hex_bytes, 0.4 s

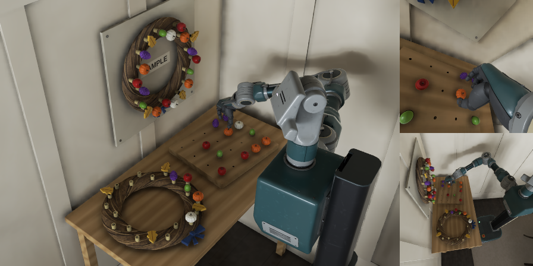R 107 1201 1582, -2 100 2, -50 -3 87, 33, tips 15 14 124, 15 80 125, 6 43 74, -10 41 66, -22 39 60. Base. Camera 1317, 0 62 78, 100 0 0

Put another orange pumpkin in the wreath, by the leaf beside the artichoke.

6FE8778EC7FB7FA7D7A6D800800800800800800800800800800800800800800800800800800
